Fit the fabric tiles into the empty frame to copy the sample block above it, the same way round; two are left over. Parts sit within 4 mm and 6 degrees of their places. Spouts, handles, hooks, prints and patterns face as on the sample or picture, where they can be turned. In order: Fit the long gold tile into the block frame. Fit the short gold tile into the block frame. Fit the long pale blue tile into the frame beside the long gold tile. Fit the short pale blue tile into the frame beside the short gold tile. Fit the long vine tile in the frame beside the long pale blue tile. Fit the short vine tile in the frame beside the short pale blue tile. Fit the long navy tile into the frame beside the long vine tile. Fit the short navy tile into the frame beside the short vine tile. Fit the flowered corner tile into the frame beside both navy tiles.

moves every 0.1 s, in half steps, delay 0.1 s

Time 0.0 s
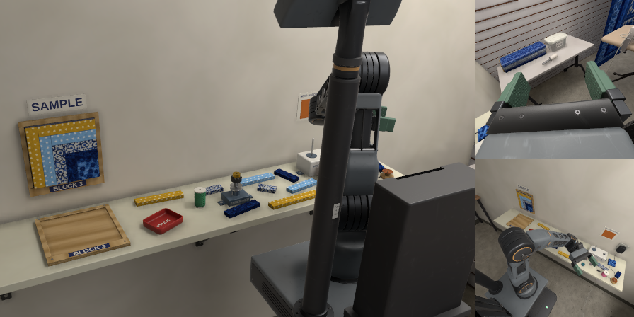C525 R619621580600507495495499400094e575572512

hold
B501500502
B502500507
B504500515
B506500524
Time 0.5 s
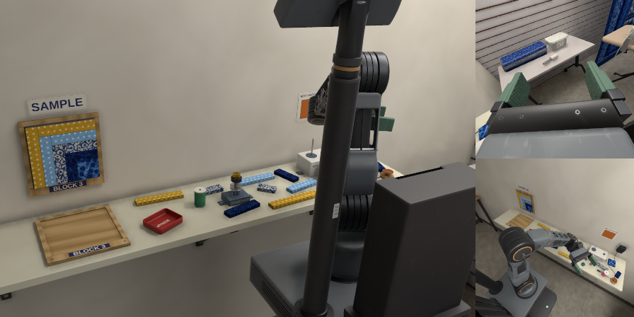C525 R617621581600507496496499400094e574572513

B508500532
R498500501 B510500539
B512501546
B514501552
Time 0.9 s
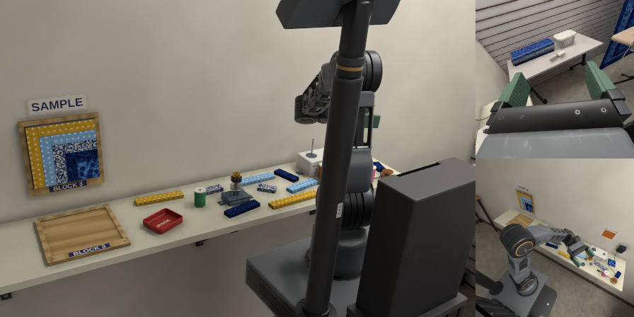C525 R604621588600507507507499400094e569572515

B516501558
B517501562
B518501568
B520501574
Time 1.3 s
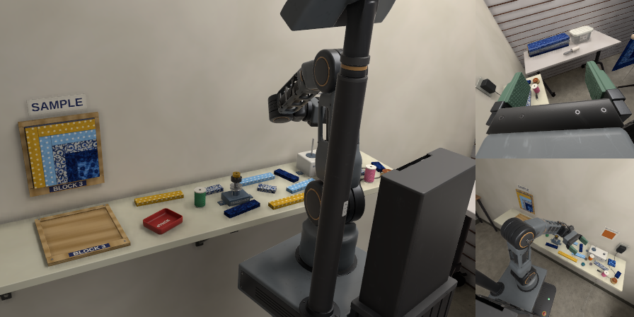C525 R582621596597507525525499403094e561572518

B521502578
B522502581
R498500499 B522502583
B523502585
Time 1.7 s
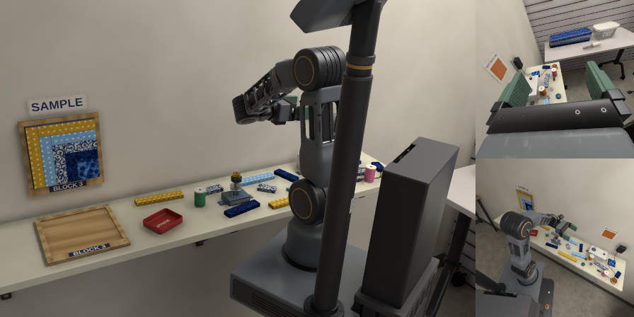C525 R552621600588507546547499411094e549572520

B523502587
B524502588
B524502587
B523502586
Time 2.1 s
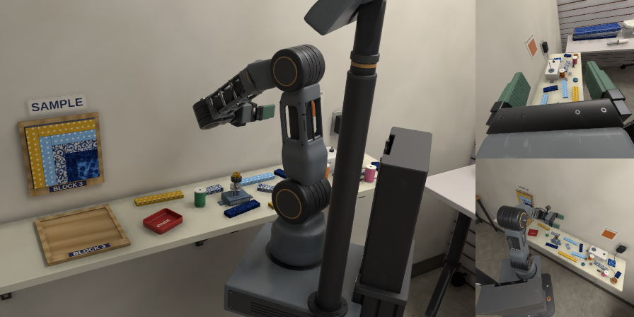C525 R519621597574507567567499426094e536572519

B522502584
B522502583
B522502580
B521502576
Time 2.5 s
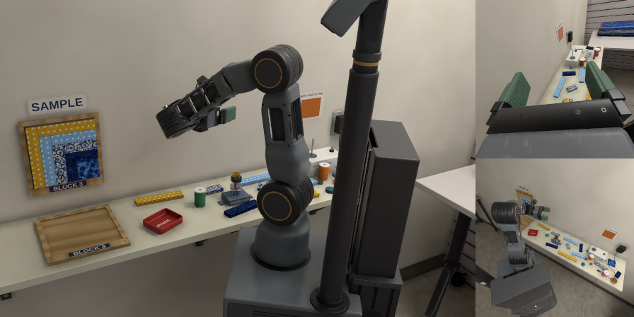C525 R493621588558507581582499442094e528572516

B519502572
B518502567
B517502562
B515502555
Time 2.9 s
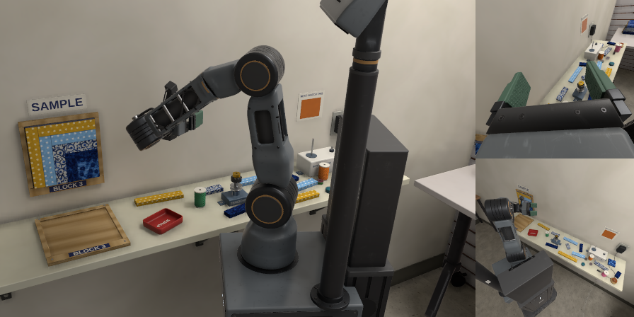C525 R469621574540507592592499460094e518572511

B513501549
B512501543
R501500502 B510501538
B508501531
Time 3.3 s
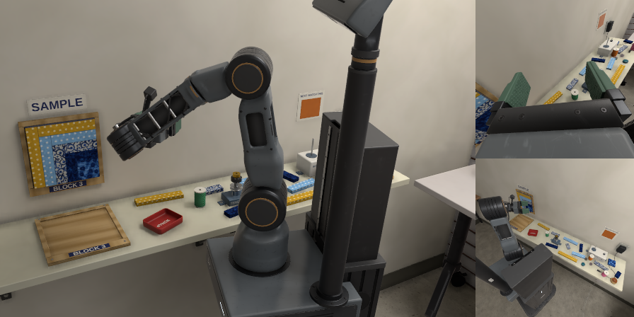C525 R455621562526507596596499474094e512572506

B506501523
B504501515
R499500502
hold
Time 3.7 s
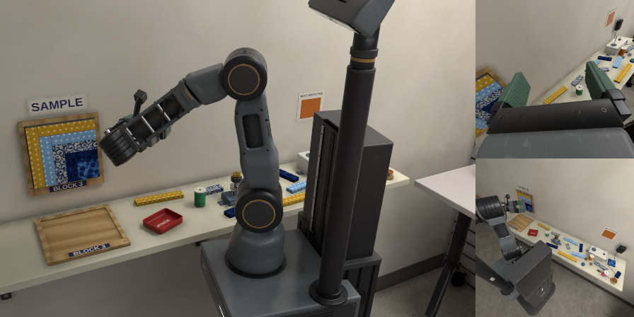C525 R450621556521507598598499479094e510572503

hold
hold
R515508511498504501460 B500500500
R537516524493506504460
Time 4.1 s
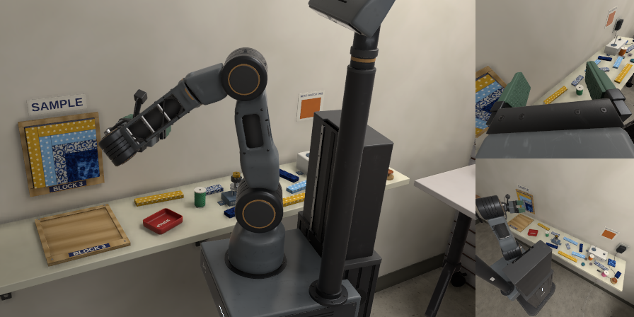C525 R450621557521507598598499479094e510572503

R559524539489510507460
R573530547486514511500
R584536553484516512460
R590538556484518512460
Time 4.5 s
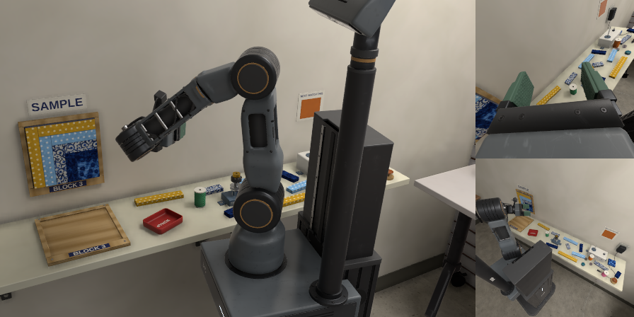C525 R463627565528516595596502471076e516571503

R593540557484518512500
R591542559482518511500
R591544559481518513500
R590546556481518513500
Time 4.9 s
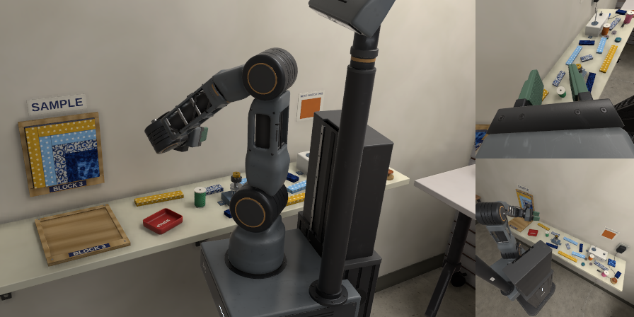C525 R482635577537530588591506459041e523571502

R589552552482518511500
R588558547482518511500
R590560542484518512500
R595560539483518514500
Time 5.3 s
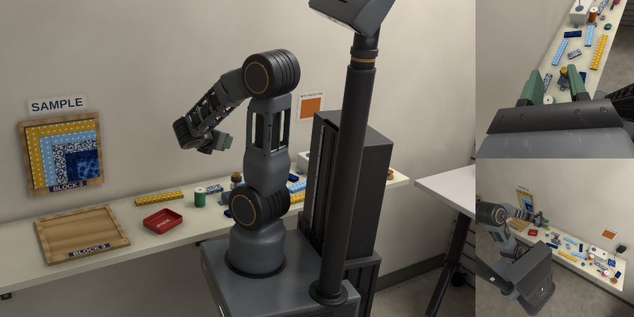C525 R504648588546546576583508445041e523571502

R593558537483518514500
R594558535482518511500
R594556535482516511500
R596556535482518511500
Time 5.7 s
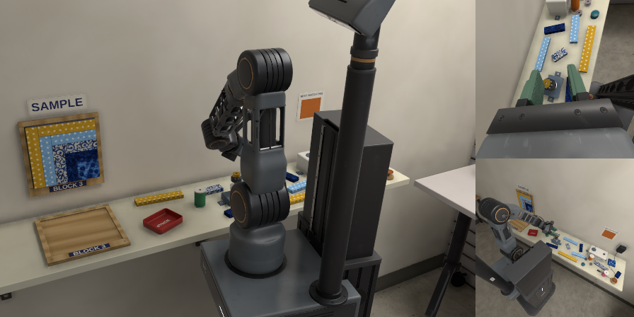C525 R523660596549559564575508434041e520571508

R594556535484518512500
R594558535484518512500
R594560535482516511500
R592562534482518511500
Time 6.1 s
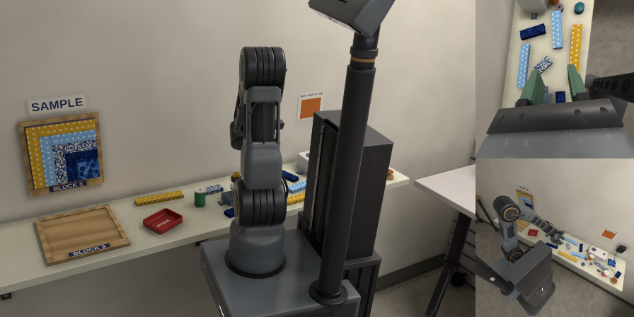C525 R543672602551570550565506425041e521573523

R586568532484518512500
R579572530484516512500
R552570520484514510500
R525566508487512509500
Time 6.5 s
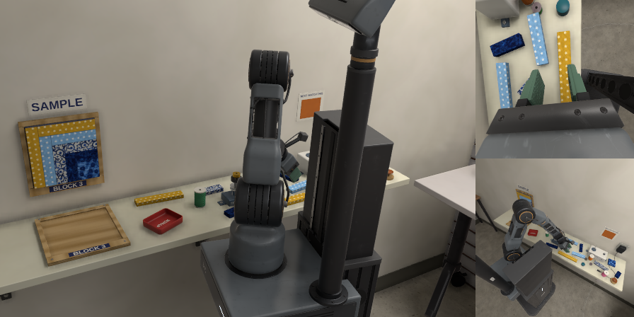C525 R559686608550580535556502417041e527580539

R506548502
R502528501497504503500
R500510500
hold
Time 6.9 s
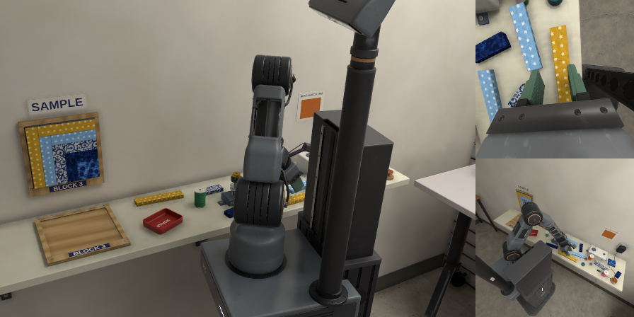C525 R560693608548582530552500415041e528583545

hold
hold
R505508497
R510514495500502500500
R515524492500504500500
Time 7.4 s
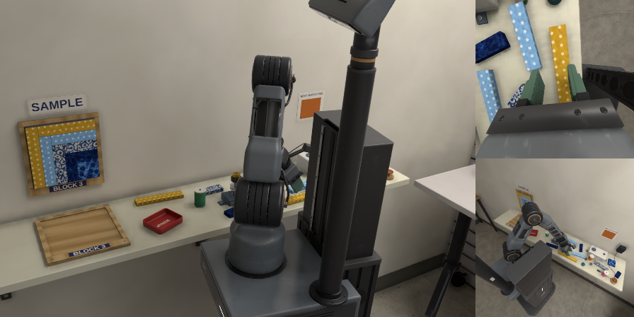C525 R560694608548582530553500415041e528584545

R515528492
R512530493501502498500
R505524497
R501516498
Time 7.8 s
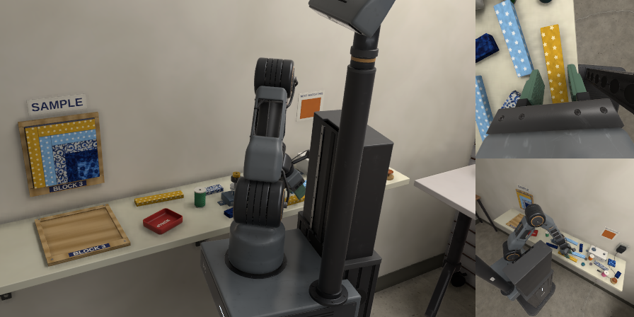C525 R563700606550582529551500414041e530587550

R500508500
R500504500
hold
hold
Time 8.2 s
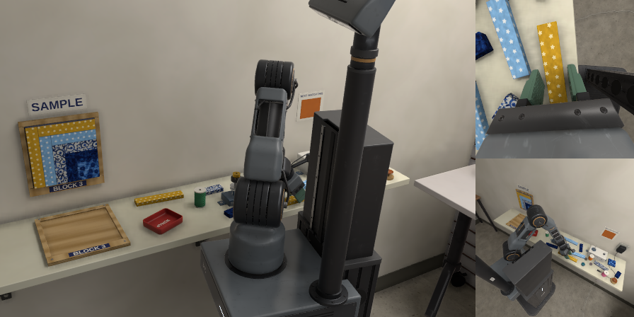C525 R563701606550582529551500414041e530588551

R500500500500500500487
hold
hold
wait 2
R500500500500500500496
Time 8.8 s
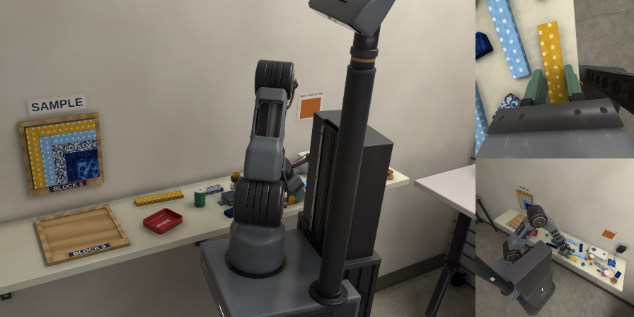C525 R563701606550582529551500414031e530588551

hold
hold
R500486500500500500506
R498468499500498500500
R496442499500492500500
